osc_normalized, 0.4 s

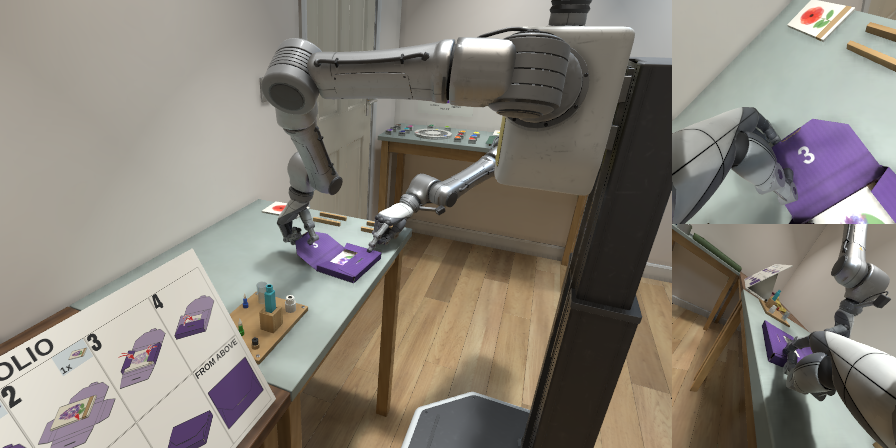R 418 -118 804, 18 32 -93, 45 82 36, 0, tips 27 86 102, 31 120 131, 5 43 70, -11 41 63. L 602 20 840, -39 5 -92, -91 10 39, 15, tips 16 -29 122, 18 -73 123, 6 -47 80, -11 -43 71. Base. Camera 61 962 1398, 39 -82 -41, -90 -43 1

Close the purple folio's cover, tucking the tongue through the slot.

[0.000, 0.000, 0.000, 0.000, 0.000, 0.000, 1.00, 0.000, 0.000, 0.000, -0.005, -0.007, 0.002, 0.000, 0.000, 0.000, 0.000, 0.000, 0.000, -0.216, 0.023, 0.239, -0.017, -0.210, 0.001, 0.73, 0.000, 0.000, 0.000, 0.000, 0.000, 0.000, 0.000, 0.000, 0.000, 0.000, 0.000, 0.000, 0.000, 0.000, 0.000]
